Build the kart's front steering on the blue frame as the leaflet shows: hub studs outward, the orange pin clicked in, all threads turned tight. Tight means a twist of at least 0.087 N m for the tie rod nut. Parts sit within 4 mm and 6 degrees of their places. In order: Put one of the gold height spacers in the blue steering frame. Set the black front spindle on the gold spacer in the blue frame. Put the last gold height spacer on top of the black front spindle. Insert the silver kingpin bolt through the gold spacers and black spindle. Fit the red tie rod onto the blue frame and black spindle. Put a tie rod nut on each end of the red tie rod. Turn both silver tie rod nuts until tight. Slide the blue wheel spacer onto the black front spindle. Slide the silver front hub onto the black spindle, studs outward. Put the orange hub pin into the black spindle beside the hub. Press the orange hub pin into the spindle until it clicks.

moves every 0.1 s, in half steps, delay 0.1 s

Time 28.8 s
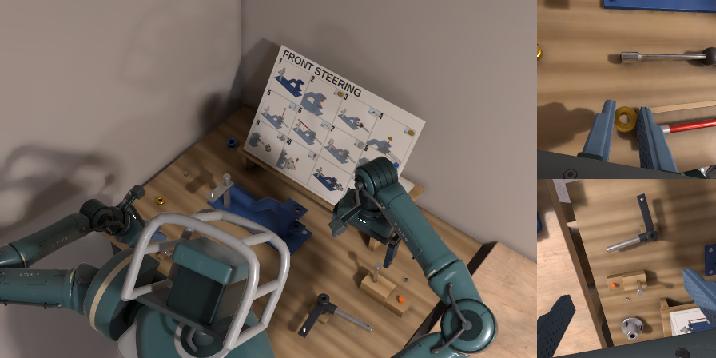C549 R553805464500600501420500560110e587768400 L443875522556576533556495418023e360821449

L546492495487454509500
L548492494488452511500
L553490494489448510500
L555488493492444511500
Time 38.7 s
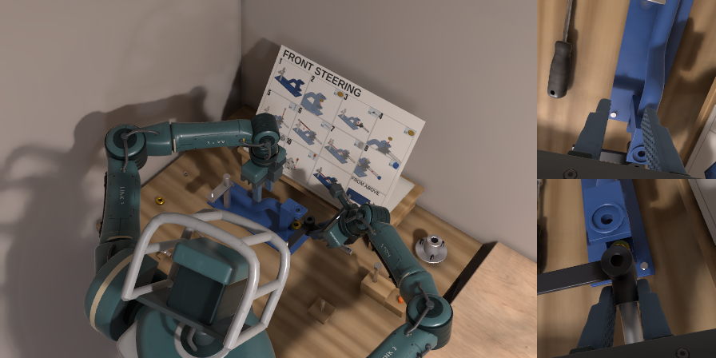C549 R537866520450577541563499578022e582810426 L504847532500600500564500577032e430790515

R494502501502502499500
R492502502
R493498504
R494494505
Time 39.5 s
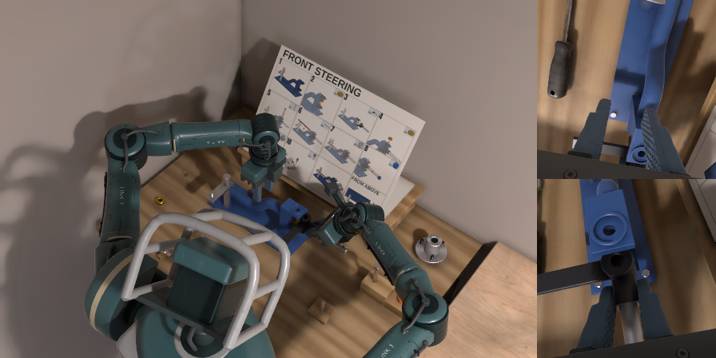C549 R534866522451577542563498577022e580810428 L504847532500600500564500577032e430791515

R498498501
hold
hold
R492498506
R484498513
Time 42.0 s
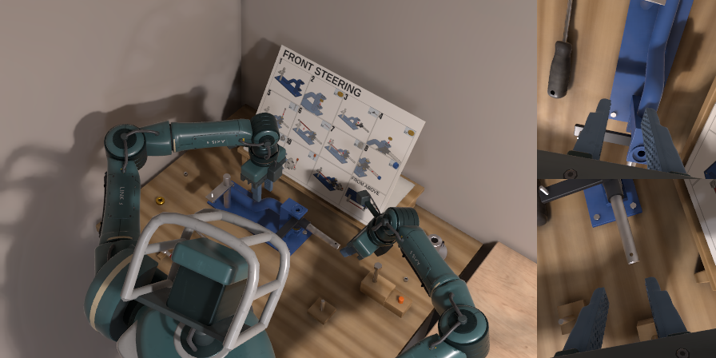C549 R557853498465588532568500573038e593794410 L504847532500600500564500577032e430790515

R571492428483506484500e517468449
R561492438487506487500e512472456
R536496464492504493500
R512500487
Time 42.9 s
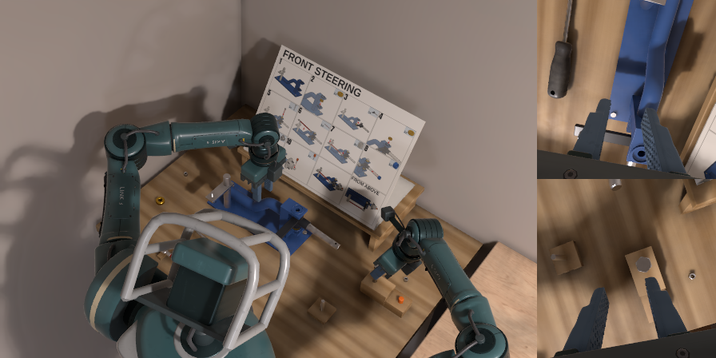C549 R571852484476594524572500570038e597787398 L504847532500600500564500577032e430790515

B503504519
B506507537
B508510549
B508510549
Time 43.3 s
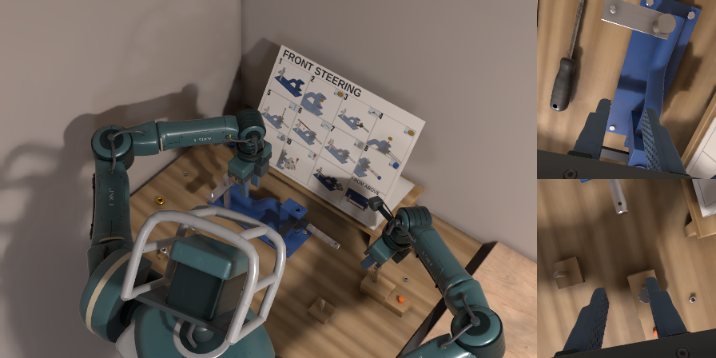C549 R564852493474594522566500575038e597787406 L493847536500600500558500582032e423790515

B507508540
B504504523
hold
hold
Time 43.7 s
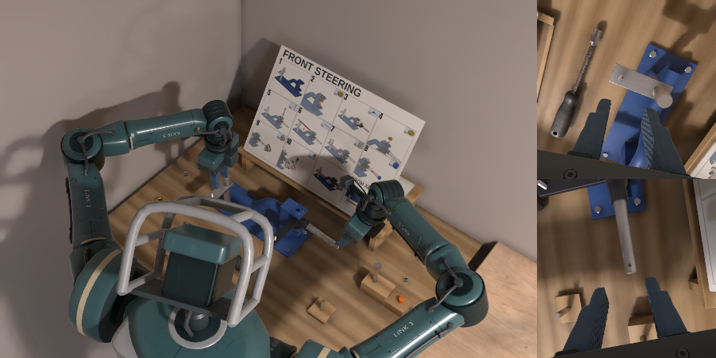C549 R552852506473594519558501581038e593787425 L477847542501600500549500587032e408790512

hold
hold
hold
hold
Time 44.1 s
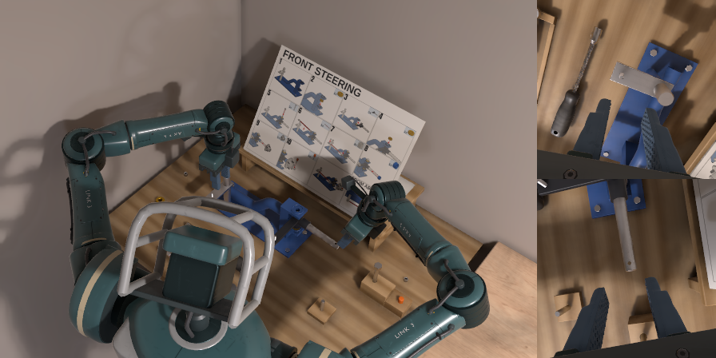C549 R553852505473594519559500581038e593787425 L478847541500600500550500587032e408790512

R505496496 L494500502501496502509
R527480479497502497500 L462504512497480509500
R550462460496502493500 L426514524495462518500
R567452446495502491500 L405534531495448526500
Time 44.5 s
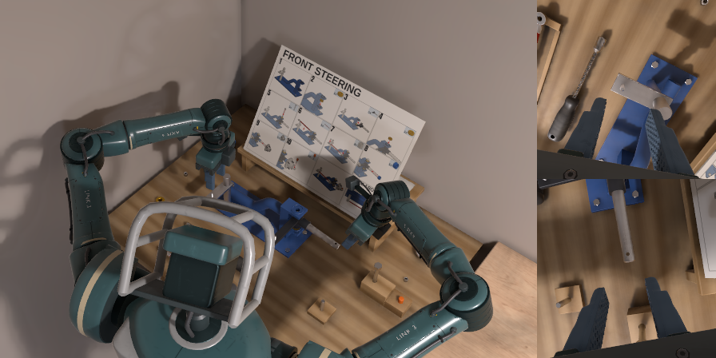C549 R557849502474595518559500580038e594787423 L473847543496600498540503591041e407790512

R574446442493504490500 L397556531497440530500
R577446443493504490500 L397570531500436534500
R576444441493504490500e510478445 L399576531503436537500
R569450446493504490500e507480448 L406574528507442538500
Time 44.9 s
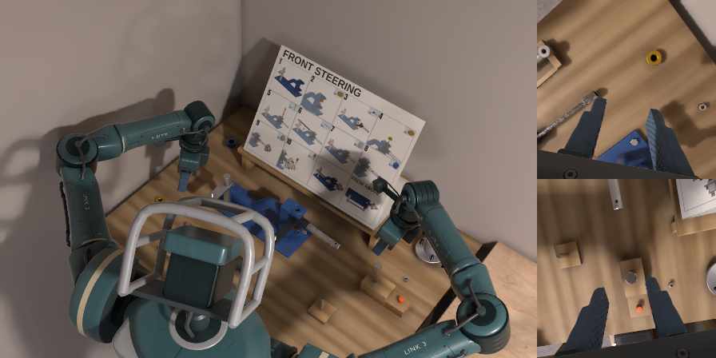C549 R573837490482597515561499579038e599783410 L451860550475596490494509599041e404794512

R558458455493502492500e505488461 L418570525508450533500
R536476473e502494479 L443566517506470521500
L468558512502490508500
L487534506
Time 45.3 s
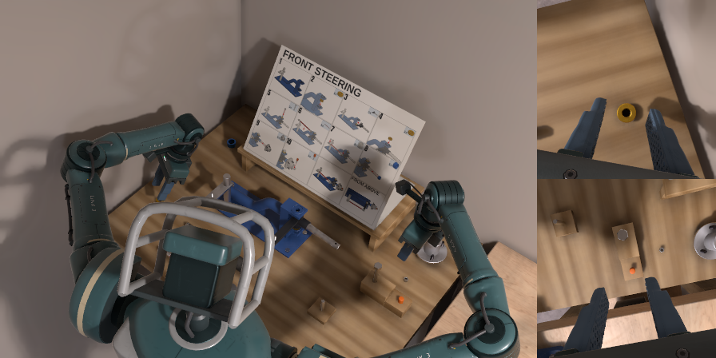C549 R583830482486598512562499578038e600780401 L436875555461590484464501593041e406801513

hold
R500500500 L502500499
hold
L500502500
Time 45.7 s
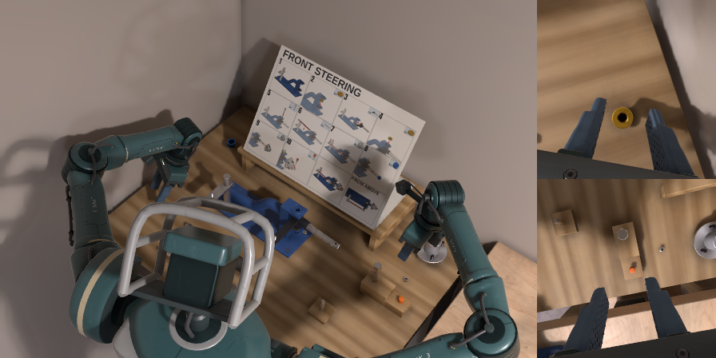C549 R583830482486598512562499578038e600780401 L435878555461591484464501593041e406803513

L502516501
L504530501
L504532501
L502528501502500499460
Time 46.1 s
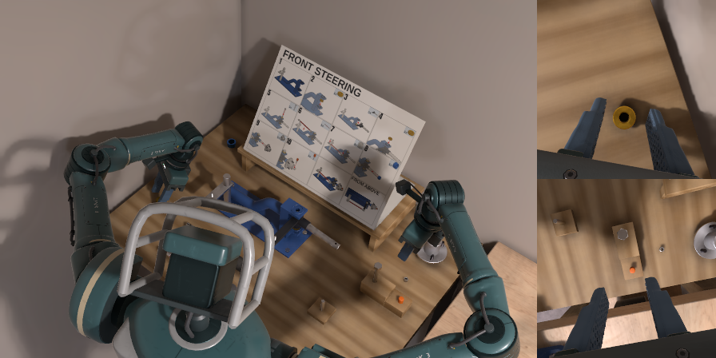C549 R583830482486598512562499578038e600780401 L436882555461591484464501593041e407805514

L500516500502500499460
L500506500500500500460
hold
hold
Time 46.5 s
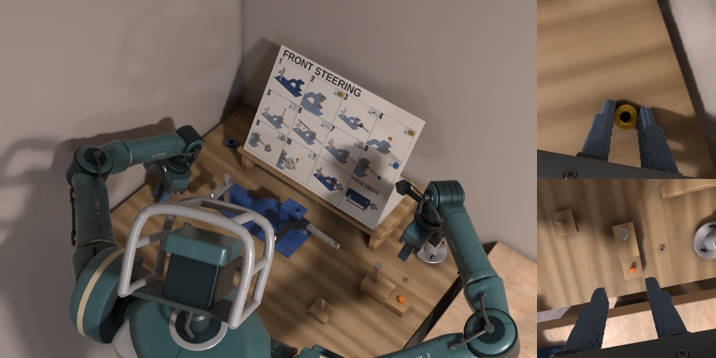C549 R583830482486598512562499578038e600780401 L436884555461591484464501593023e408806514

hold
L499500498
L505474496500502500500e498480499
L517442495500504500500
L543420489501514496500
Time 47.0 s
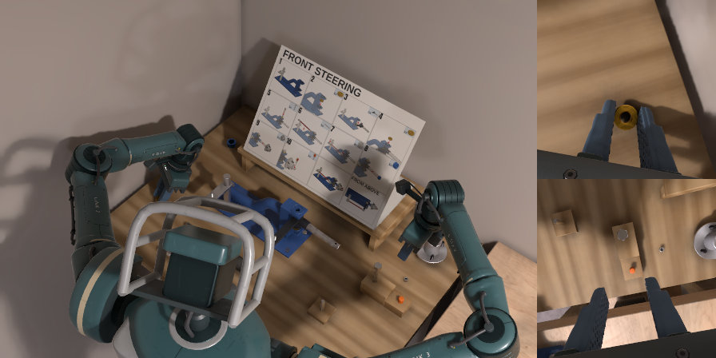C549 R583830482486598512562499578038e600780401 L437881555460591485465500594023e408805514

L564418483500528494500
L574416482501534496500
L578416481499534496500
L583422477499534496500
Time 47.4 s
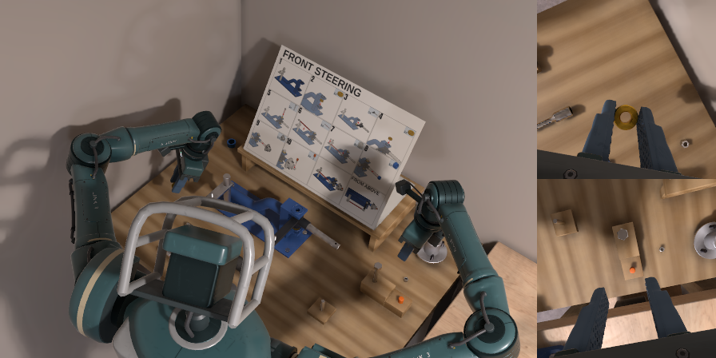C549 R583830482486598512562499578038e600780401 L452860551462592495488501599023e411794514

L587430476501534498500
L592442474501534498500
L602456471499536498500e568470498
L607476468500536500500
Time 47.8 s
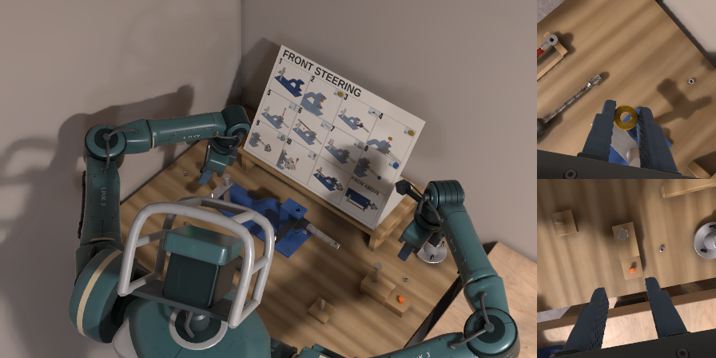C549 R583830482486598512562499578038e600780401 L469848546463593504511500599023e419789514

L607488468502534499500
L609496467502534499500
L611498466502534501500
L611500466501534504500
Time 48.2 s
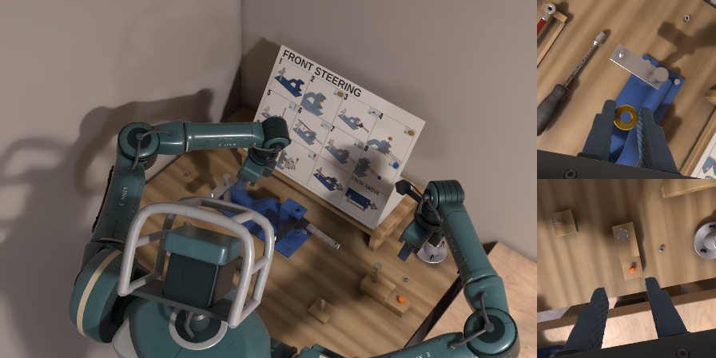C549 R583830482486598512562499578038e600780401 L496846537465592515540500592023e442786512

L609500467501534504500
L605500466503534503500
L595502469503530503500
L569516479502518501500
